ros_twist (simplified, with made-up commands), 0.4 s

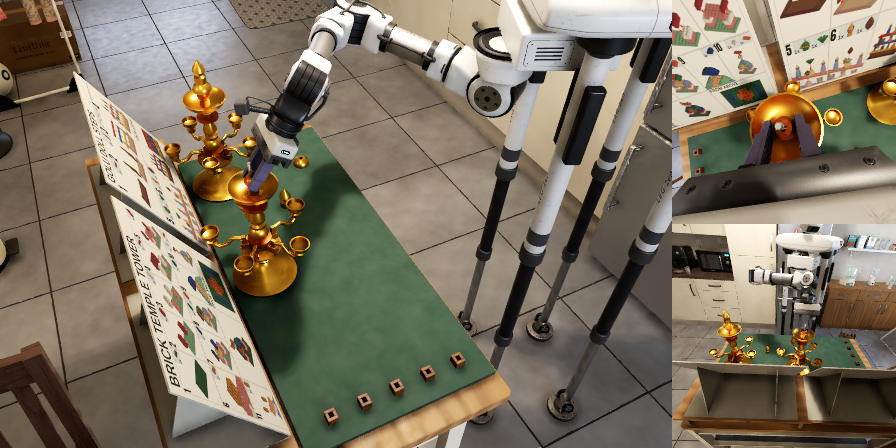R 756 243 298, 51 20 -84, 37 -93 0, 30. Base. Camera 577 1128 1058, 1 -71 -71, -100 -1 -1

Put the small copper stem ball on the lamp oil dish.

twist: {linear: {x: 0.001, y: 0.001, z: -0.001}, angular: {x: 0.00, y: 0.00, z: 0.00}}
gripper: {position: 0.046}
cmd_vel: {linear: {x: 0.000, y: 0.000}, angular: {z: 0.000}}
